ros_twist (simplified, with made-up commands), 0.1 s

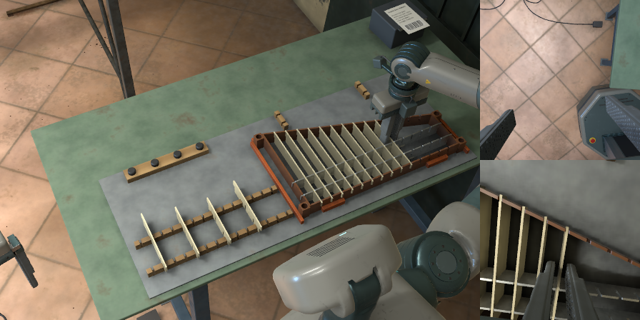R 441 -599 36, 0 0 -100, -21 -98 0, 16. L 505 363 238, 0 0 -100, 0 -100 0, 128. Base. Camera -139 324 1257, 49 -38 -79, -61 -79 0

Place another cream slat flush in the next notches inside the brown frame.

right_twist: {linear: {x: -0.003, y: 0.003, z: 0.054}, angular: {x: 0.00, y: 0.00, z: 0.00}}
right_gripper: {position: 0.016}
left_twist: {linear: {x: 0.000, y: 0.000, z: 0.000}, angular: {x: 0.00, y: 0.00, z: 0.00}}
left_gripper: {position: 0.128}
cmd_vel: {linear: {x: 0.000, y: 0.000}, angular: {z: 0.00}}
